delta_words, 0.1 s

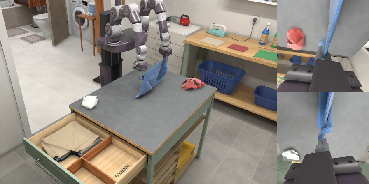R 48 874 1623, 0 100 1, 95 1 -30, 3. L 263 850 1890, 13 98 17, -78 0 62, 7. Base. Camera 1911, 2 52 85, 100 -4 0

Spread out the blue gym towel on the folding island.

R left 19 up 13 away 9 tipaway 1 tipleft 1 close 3 L left 19 up 19 away 9 tipaway 1 tipleft 1 close 7
